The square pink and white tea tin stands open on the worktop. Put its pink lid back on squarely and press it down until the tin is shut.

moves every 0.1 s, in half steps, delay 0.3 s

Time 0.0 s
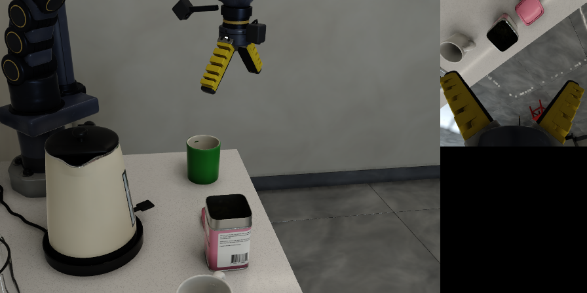C527 R508557413500600500557500582088e468490434

hold
R498510505500504500500
R499522513500510500500
R498542524500518500500
R498562535500528500496
R494578541500534500500
R497582537500536500500
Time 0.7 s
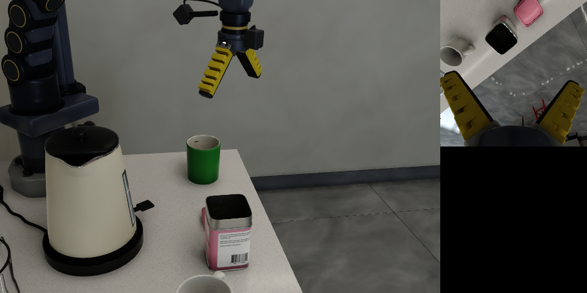C527 R508560415500600500561500579088e468491435

R496588534500536500500
R496588529499536498497
R497590525499536498500
R498592522500536500500
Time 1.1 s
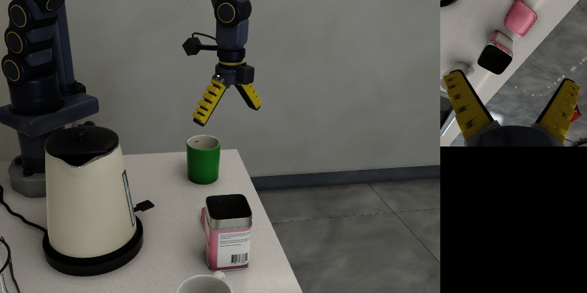C527 R507577423499600500579500561084e471496439

R499592515500536500500
R502592510499536498500
R500586506502530499500
R499578503502522499500
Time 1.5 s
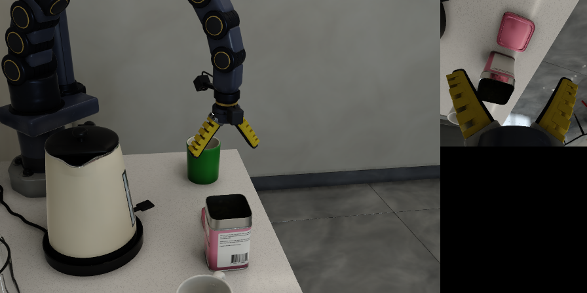C527 R506597428500600500592500538082e477507442

R498562501500512500500
R498542501
R500522500
R500508500499500498500
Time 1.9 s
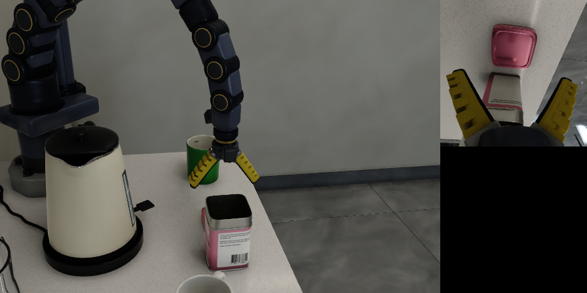C527 R506615429500600500598500519082e484520440

hold
hold
R500514500
R501528502500500500497
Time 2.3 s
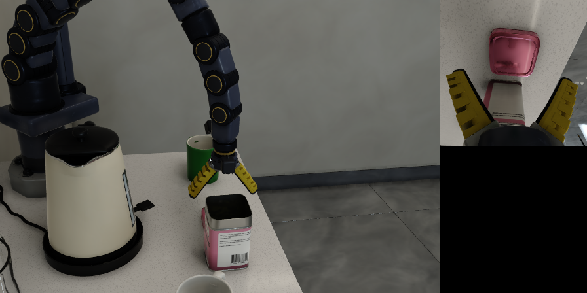C527 R506619429500600500598500518082e486525440

R499540503
R501546502
R500544500
R500538500
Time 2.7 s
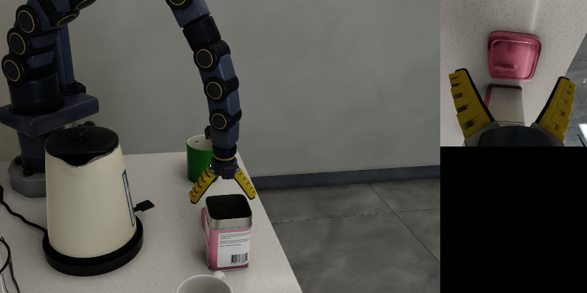C527 R506623429500600500598500518080e487528439

R502526499
R500518500500500500493
R500510500
R500504500
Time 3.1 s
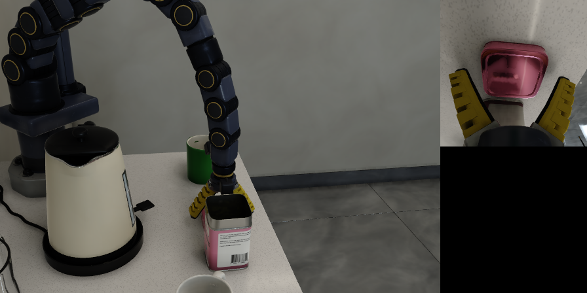C527 R506632430500600500598500518080e489535438

hold
R500500500500500500489
hold
R500502500
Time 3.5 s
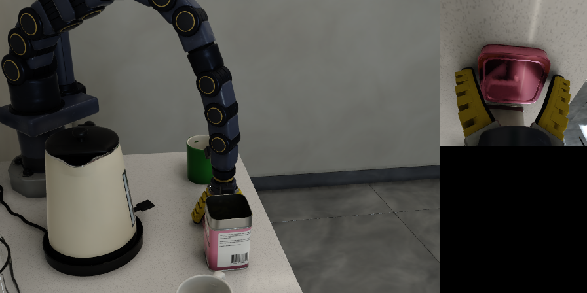C527 R506634429500600500598500518074e490538438

hold
hold
R500502500500500500490
hold
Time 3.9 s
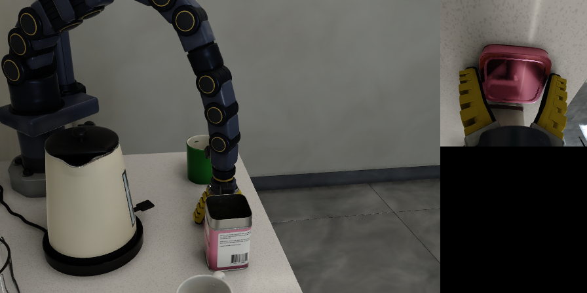C527 R506633429500600500598500518069e490538438

R500502500500500500493
hold
hold
R500502500500500500504
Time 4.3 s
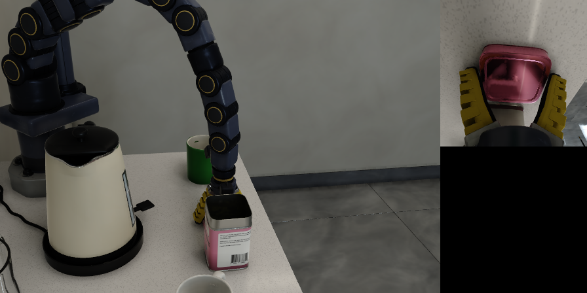C527 R506633429500600500598500518069e490537438

hold
hold
R500500500
R500498500
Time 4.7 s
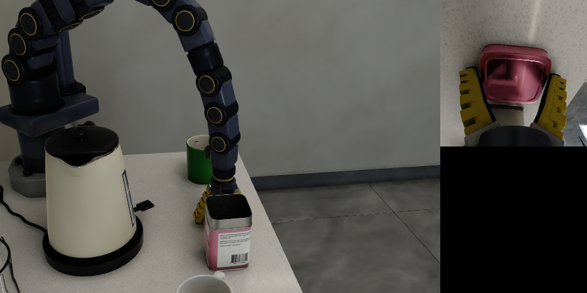C527 R506633429500600500598500518069e490537438

R500494500
R500494500
R500494500
hold
R500496500
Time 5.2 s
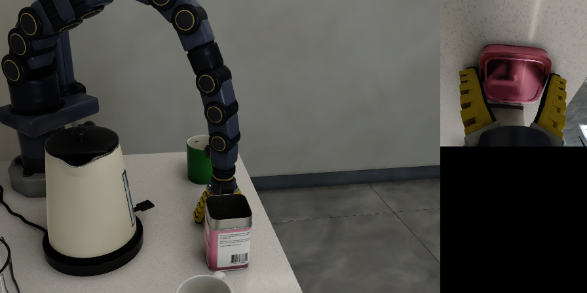C527 R506633429500600500598500518069e489537438

hold
R500498500
R500498500
R500496500
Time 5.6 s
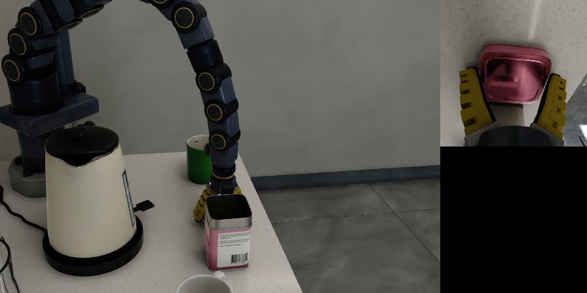C527 R506632429500600500598500518069e489536438

hold
R500498500
R500498500500500500508
R500498500
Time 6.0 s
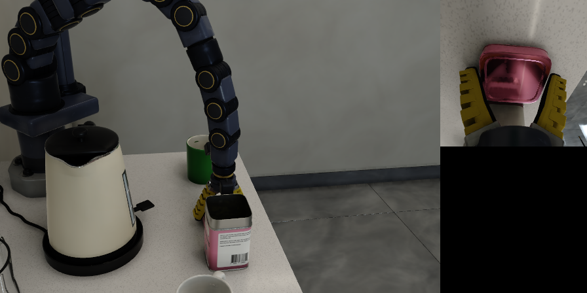C527 R506631429500600500598500518069e489536438

R500498500
R500496500500500500507
R500496500
R500494500
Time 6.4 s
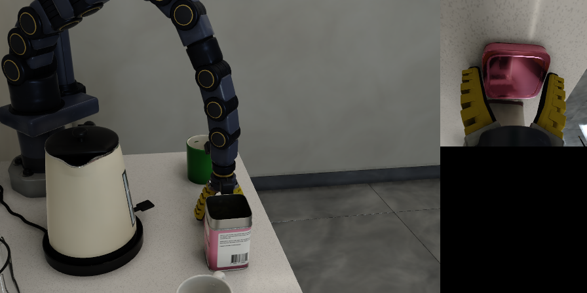C527 R506631429500600500598500518066e489535438

R500494500
hold
hold
hold
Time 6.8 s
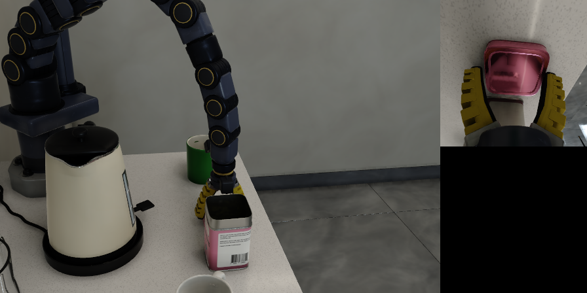C527 R506630429500600500598500518063e489534438

hold
hold
R500500500500500500516
hold
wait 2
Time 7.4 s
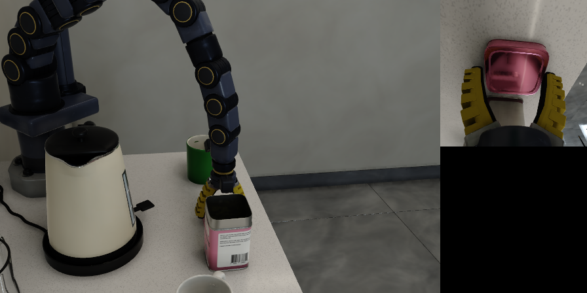C527 R506630429500600500598500518063e489534438

R500502500
R502510499
R504518500
R503518501
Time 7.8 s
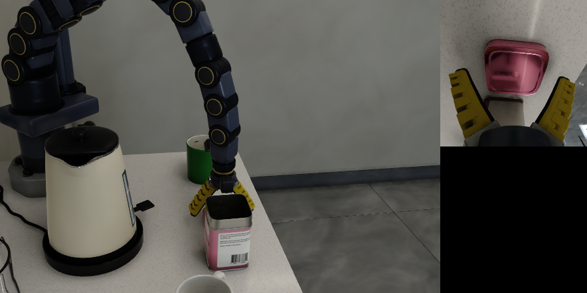C527 R506630429500600500598500518080e489534438

R500514500500498500493
R500508500
R500504500500500500500
R500502500500500500489
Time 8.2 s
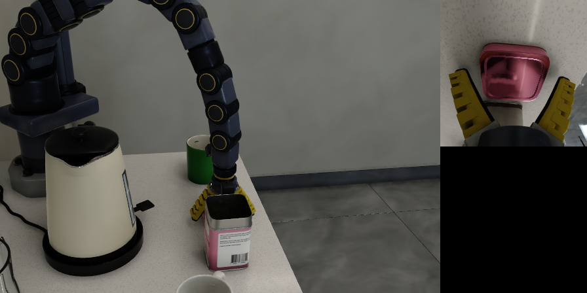C527 R506633430500600500598500518080e490537438

hold
hold
hold
hold
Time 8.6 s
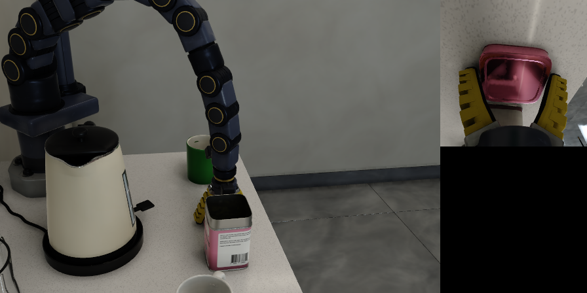C527 R506633429500600500598500518069e490538438

R500502500500500500490
hold
R500502500500500500493
hold
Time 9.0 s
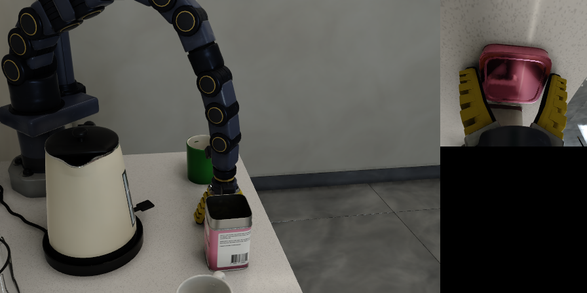C527 R506633429500600500598500518069e490538438

hold
R500502500500500500504
hold
hold
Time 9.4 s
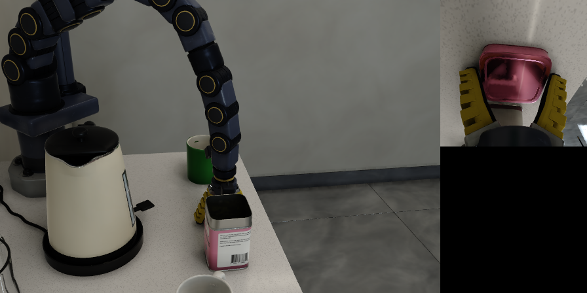C527 R506633429500600500598500518069e490538438

R500500500
R500496500
R500494500
R500494500
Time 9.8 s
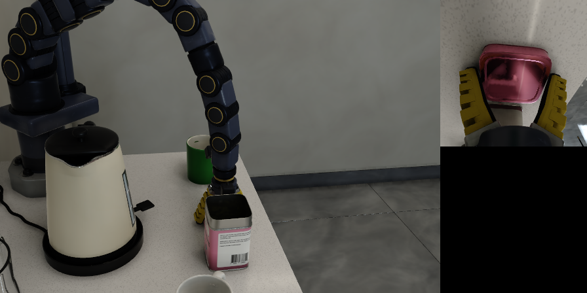C527 R506633429500600500598500518069e490538438

R500496500
R500496500
hold
R500498500
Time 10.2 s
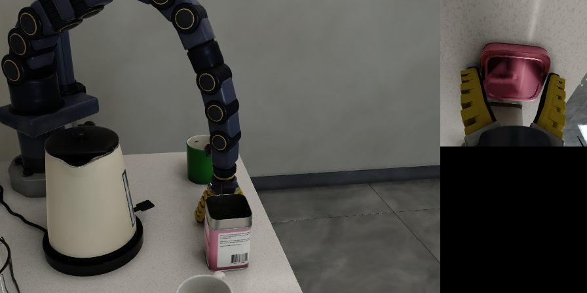C527 R506632429500600500598500518067e489537438

R500498500500500500507
R500498500
R500498500
R500496500
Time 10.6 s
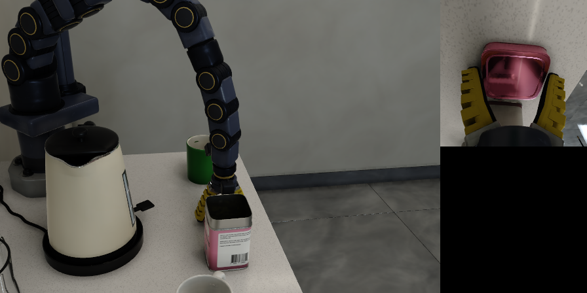C527 R506632429500600500598500518066e489536438

hold
R500498500
R500498500
R500496500
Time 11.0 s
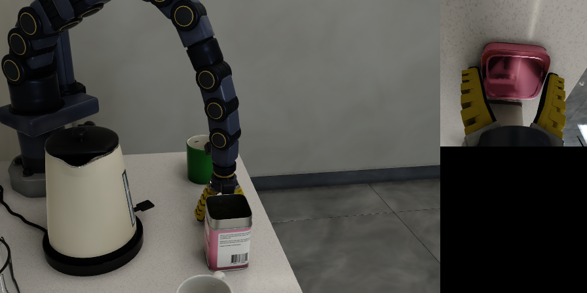C527 R506631429500600500598500518066e489536438

R500496500
R500496500
R500494500
R500494500
R500496500
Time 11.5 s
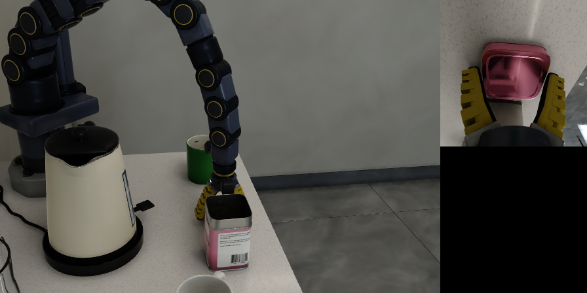C527 R506631429500600500598500518066e489535438

hold
hold
hold
R500492500
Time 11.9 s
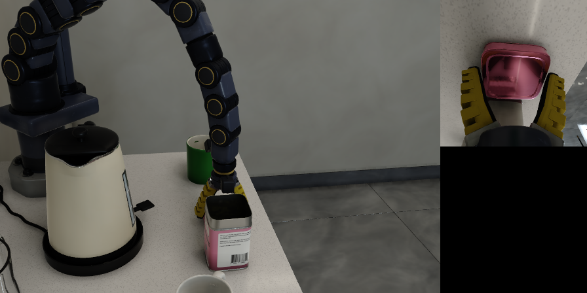C527 R506630429500600500598500518066e489534438

R500484500
R500476500
R500470500
R500466500
R500464500
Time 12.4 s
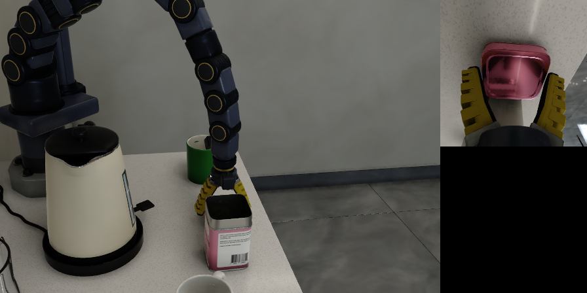C527 R506627429501600500598500518066e488533439

R500462500
R498462501
R498462501
R500462500
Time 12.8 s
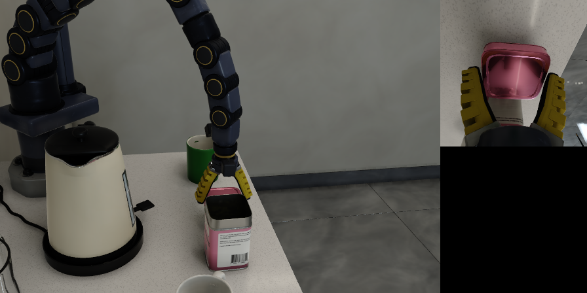C527 R506620429501600500598499518066e486527440

R500462500
R500462500501502502500
R500462500
R500462500
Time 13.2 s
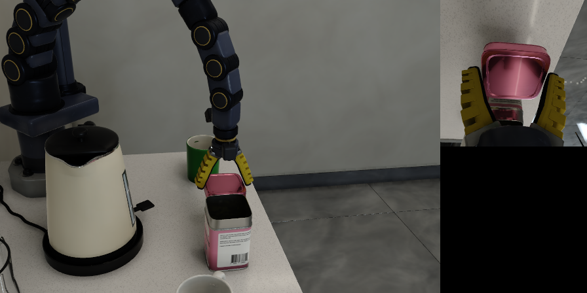C527 R506611429501600500598499518066e484520441

R499462498
R499464496
R502466493
R502468489
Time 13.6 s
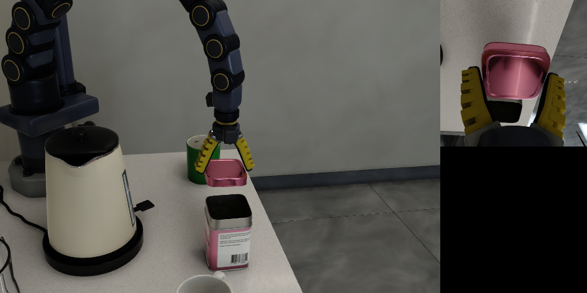C527 R506603430500600500598500518066e481514442

R502472482
R501476474
R501482468
R500488461
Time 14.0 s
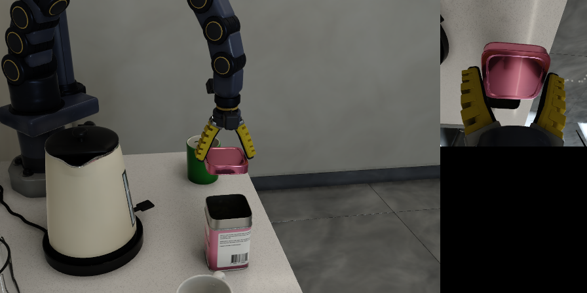C527 R506596428500600500598500518066e478509443

R500494455
R501500452
R503500452
R503498452
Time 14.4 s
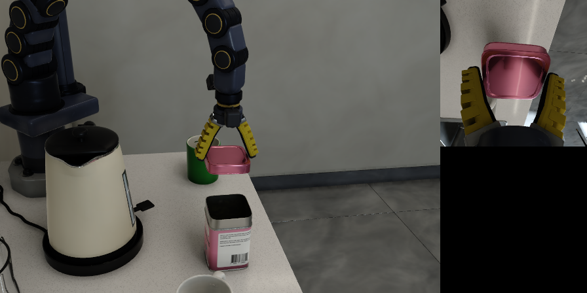C527 R507592420500600500598500518066e477507438

R503498456
R502500459
R501500470
R500502478
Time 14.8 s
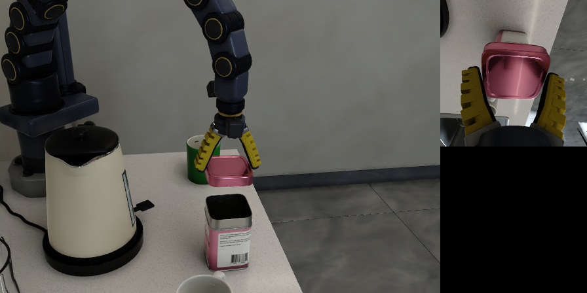C527 R507592410500600501598500517066e477509430

R498502490
R499500496
hold
hold
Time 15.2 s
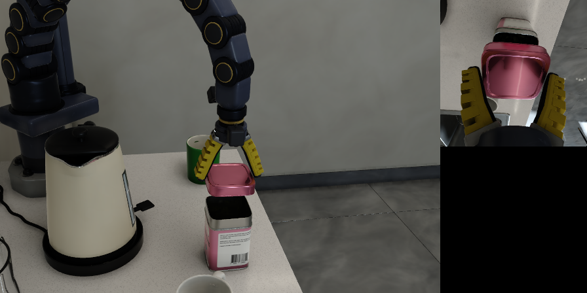C527 R507592404500600500598500518066e476510424

R501510502
R503520501
R503530503
R503534501
R501534502
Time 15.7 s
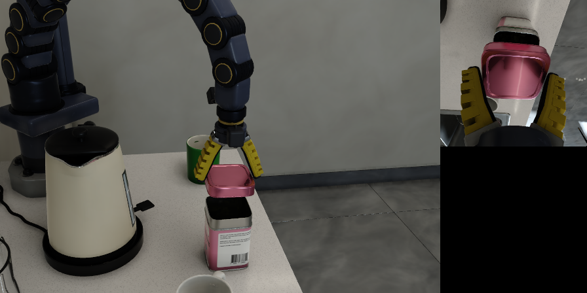C527 R507593404500600500598500518066e477511424

R500534500
R500528500
R500522500
R500518500
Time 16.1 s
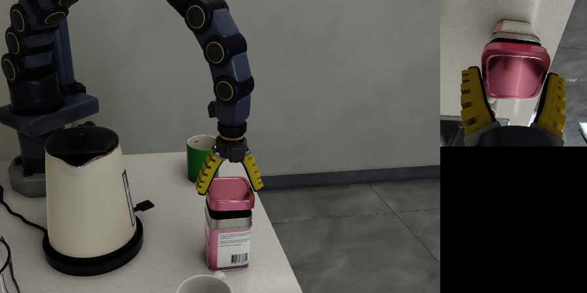C527 R508600404500600500598500518066e479515423

R500516500
R500514500
R500514500499500498490
R500512500
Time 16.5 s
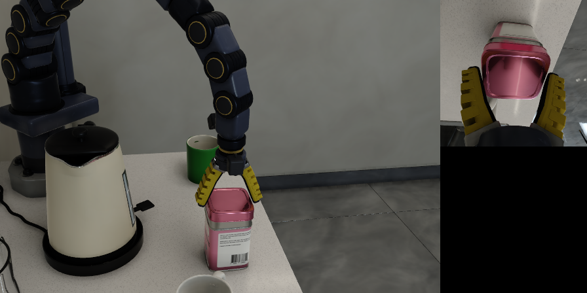C527 R508605404500600500598500518066e480519422

R499512503
R499516503499500503490
R498518501499500503490
R496518501501500504490
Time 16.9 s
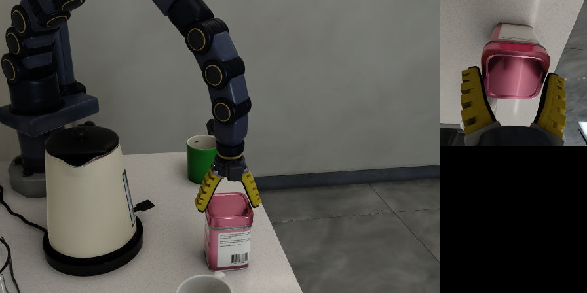C527 R508607404501600500598499518066e480520422

hold
hold
R498510501499500503510
R498502501499500503520
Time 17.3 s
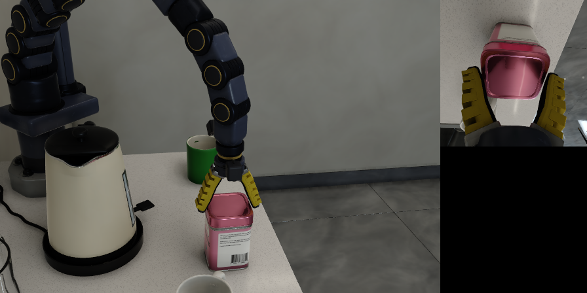C527 R508608404501600500598499517066e480521422

R500486500
R500478500
R502470499
R502462499500500500505
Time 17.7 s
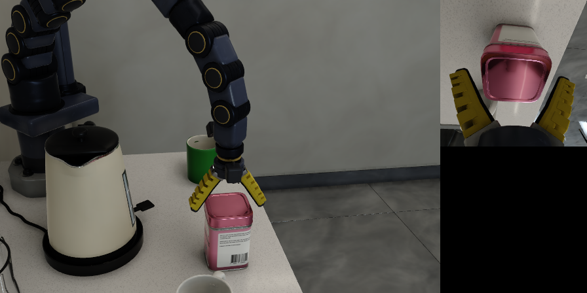C527 R507608404500600500598500517082e480521422

R500450500
R498442501
R498438501
R500440500
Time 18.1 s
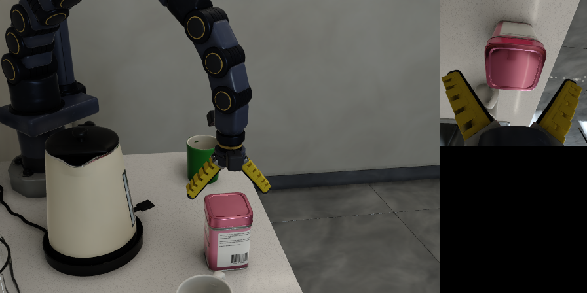C527 R508602404501600499598500517087e479517423

R498454501
R500470500
R500484500
hold
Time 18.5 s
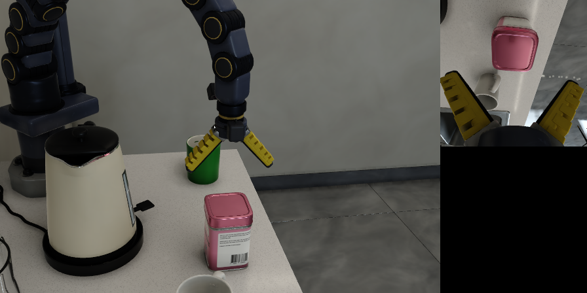C527 R507589404501600499598500517088e475508426

hold
hold
hold
hold
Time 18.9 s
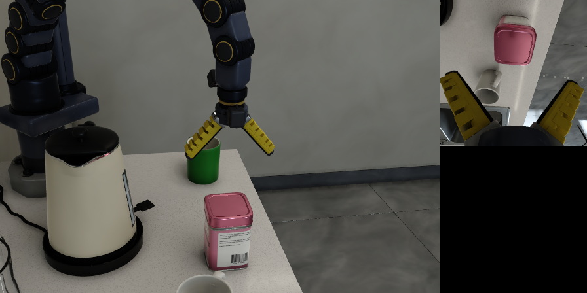C527 R507585404500600500598500517088e474506426

hold
hold
hold
hold
